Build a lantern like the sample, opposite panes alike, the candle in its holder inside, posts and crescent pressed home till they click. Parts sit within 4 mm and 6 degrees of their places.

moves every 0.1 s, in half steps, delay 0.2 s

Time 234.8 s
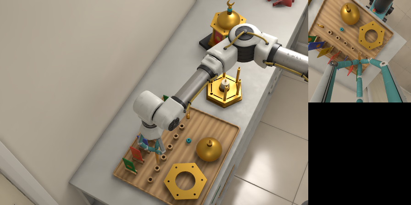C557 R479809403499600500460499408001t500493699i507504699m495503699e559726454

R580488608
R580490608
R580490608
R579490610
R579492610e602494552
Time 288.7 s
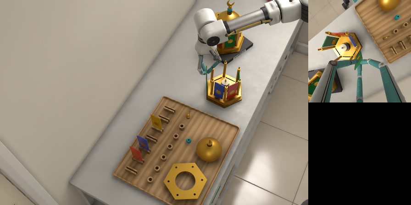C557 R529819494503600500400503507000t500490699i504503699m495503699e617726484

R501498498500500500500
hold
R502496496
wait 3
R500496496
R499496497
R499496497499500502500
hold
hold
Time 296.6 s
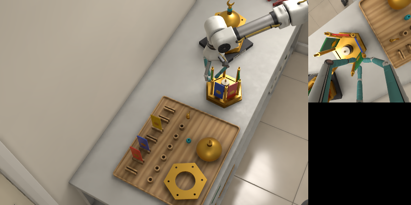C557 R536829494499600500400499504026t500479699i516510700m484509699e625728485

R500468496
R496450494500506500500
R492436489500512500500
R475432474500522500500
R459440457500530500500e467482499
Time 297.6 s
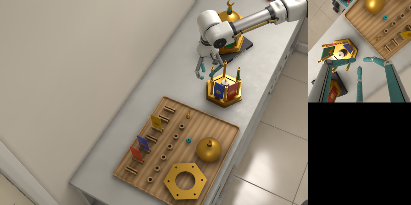C557 R527814485498600500404498526028t500480699i517511700m483510699e619724485

R441494439500548500500
R443496440500546500500
R445496441500546500500
R446498443500548500500
R446500443500548500500e443500480
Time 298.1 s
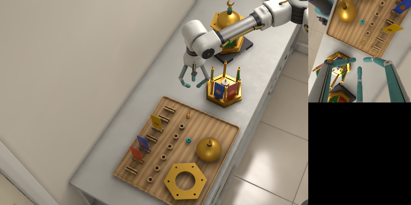C557 R514812472499600500418499558028t500480699i517511700m483510699e605724482

R448500444500548500500
R448500444500546500500
R448500444500546500500
R448500444500548500500
R448502444500548500500
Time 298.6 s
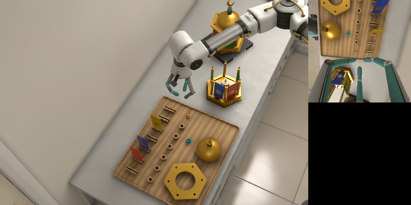C557 R501813460500600500446499584028t500480699i517511700m483510699e589724476

R448502444500548500500
R448504444500546500500
R446502443500546500500e443504462
R444504442502546501500e440504458
R442504441502548501500e444504456
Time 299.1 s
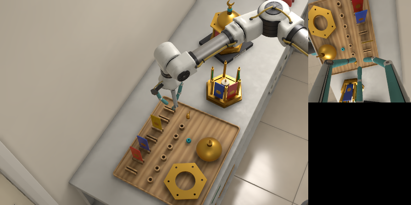C557 R491814450500600500475500597028t500480699i517511700m483510699e579726471

R443508440502548501500e440510451
R441506439499548502500e439510449
R439510435499546502500
R435512433500546500500
R431516429500546500500
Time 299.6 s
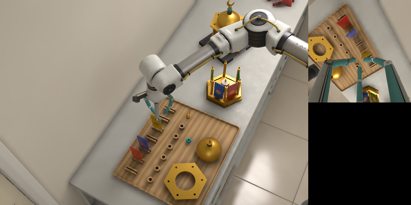C557 R477816436500600500513500599028t500480699i517511700m483510699e564727458

R430524426500546500500
R442538437502538501500
R460550455502528501500
R479550476501516503500
R492540489501508503500e489522478
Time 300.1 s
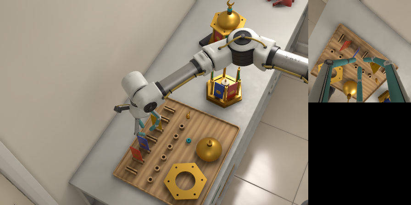C557 R464820424501600500541500591028t500480699i517511700m483510699e552731445

R500526496
R502514496
R502508496500500500500
R502502496
hold
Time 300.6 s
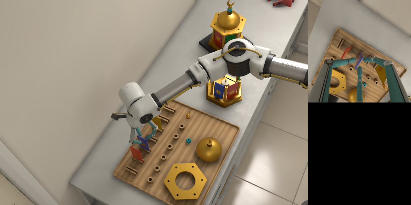C557 R461828421500600500548500588028t500480699i517511700m483510699e550735440

hold
Rt500502500i497498499m502499500
Rt500504500i495496499m504497500
Rt500504500i496497500
R499496497t500504500i497498500m504497500
Rt500504500i496498500m504498500
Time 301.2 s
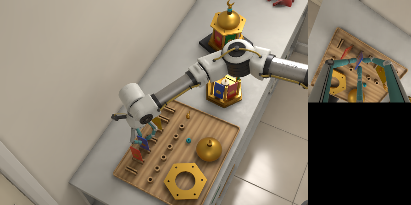C557 R461829421501600500548500588020t500483699i514508699m485508699e550736440

Rt500504500i496498500m504498500
R502498496t500504500i496498500m504498500
Rt500504500i496498500m504498500
Rt500504500i496497500m504498500
Rt500499500i496497500m504497500
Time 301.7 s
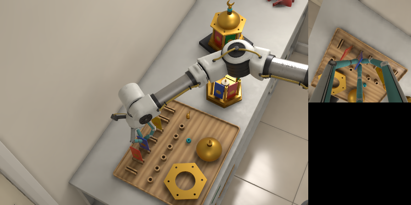C557 R461829421501600500548500588007t500490699i508505699m492505700e549736439

Rt500499500i496497500m500499500
Rt500505498i497497498m503498498
Rt500510497i492495496m509495496
Rt500513496i488492494m514492494
Ri487491493
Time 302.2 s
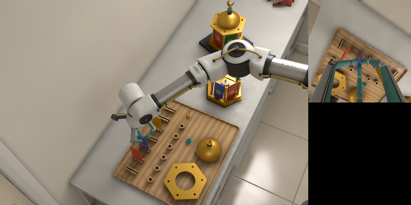C557 R461829421501600500548500588003t500490699i505504700m494504699e549736439

R502494496
R502490496i487491494
R501482498i488492494
R501470498
R504452497
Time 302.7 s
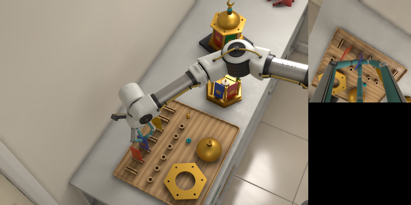C557 R461828421501600500548500588001t500491699i504504699m495504699e549735439

R508436497
R530424502
R558422509e543454565
R588428520500502500500e567450588
R611436529
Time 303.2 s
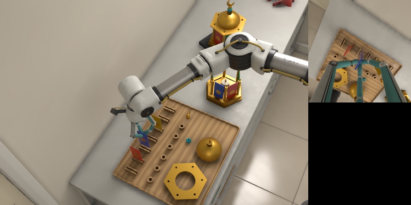C557 R463817421500600500548500588001t500491699i504504699m495504699e551731443

R622446538498502499500
R626454544498502499500
R624458552
R623462558499502497500
R620464563499502497500
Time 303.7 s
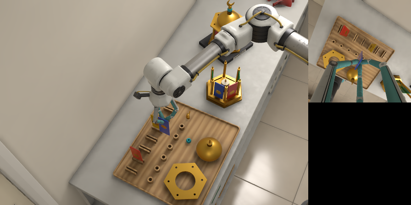C557 R487805429499600500549501587001t500491699i504504699m495504699e569722463

R617466566498504499500
R614468571e625482555
R612470575
R609470580
R608472584501502498500
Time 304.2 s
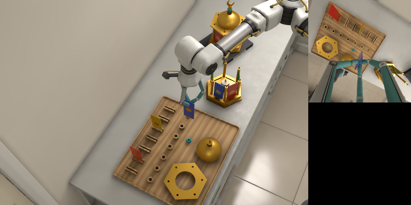C557 R514798445499600499551502586001t500491699i504504699m495504699e600718480

R605472589501504498500
R601474592t500511496i489492495
R598476595498504499500
R593478599
R589478604
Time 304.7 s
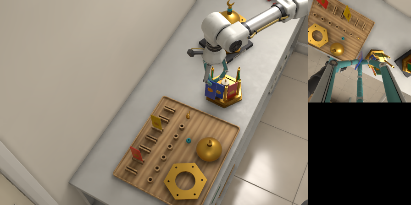C557 R535793465499600499552502585001t500491699i504504699m495504699e626719485

R585480606500502500500
R581482611
R577488613500502500500
R571494617500502500500
R564504618500504500500
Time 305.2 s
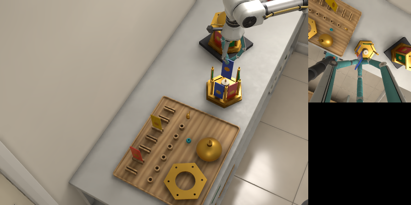C557 R551790486498600498553503584001t500491699i504504699m495504699e643720485

R551530607
R537558591
R522592558503502499500e503508499
R511614528e497512501
R506614505e494512504
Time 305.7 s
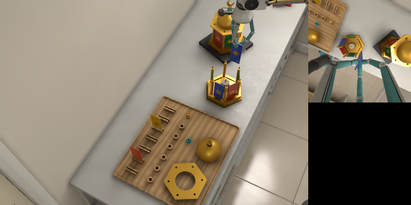C557 R563798510498600497555503583001t500491699i504504699m495504699e652722483

R504600497502502501500e492514503
R502570496
R500548496
R500528496
R500516496
